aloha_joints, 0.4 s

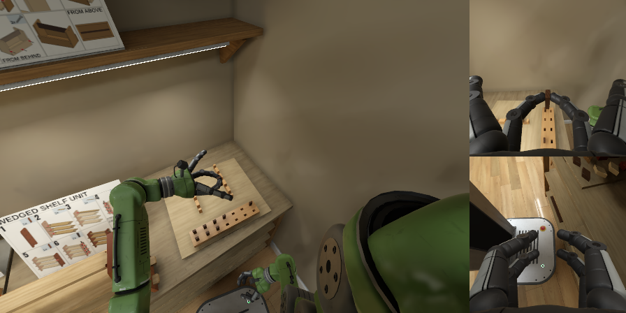R joints 36 -25 29 33 62 -84 -35, 183 -94 644, 0 71 -71, 100 0 0, 30, tips 18 -23 146, 18 23 146, -18 23 146, -18 -23 146. L joints -7 -34 74 75 99 -99 59, 453 -79 1188, 16 -95 -27, -99 -17 0, 126, tips 18 102 130, 18 -101 130, -18 -10 146, -18 10 146. Torso joints 821. Base. Head -18 48. Camera 106 -24 1666, 64 -21 -74, -31 -95 0
[-0.117, -0.591, 1.286, 1.310, 1.728, -1.731, 1.026, 1.00, 0.018, 0.102, 0.130, 0.018, -0.101, 0.130, -0.018, -0.010, 0.146, -0.018, 0.010, 0.146, 0.625, -0.439, 0.499, 0.576, 1.074, -1.473, -0.612, 0.24, 0.018, -0.023, 0.146, 0.018, 0.023, 0.146, -0.018, 0.023, 0.146, -0.018, -0.023, 0.146, 0.821, 0.000, 0.000, 0.000, -0.315, 0.836]

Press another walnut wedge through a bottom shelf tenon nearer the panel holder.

[0.267, -0.561, 1.406, 1.202, 2.231, -2.190, 1.225, 1.00, 0.018, 0.102, 0.130, 0.018, -0.101, 0.130, -0.018, 0.004, 0.140, -0.018, -0.002, 0.141, 0.623, -0.441, 0.500, 0.577, 1.074, -1.471, -0.611, 0.23, 0.018, -0.024, 0.146, 0.018, 0.022, 0.146, -0.018, 0.022, 0.146, -0.018, -0.024, 0.146, 0.821, 0.000, 0.000, 0.000, -0.315, 0.837]
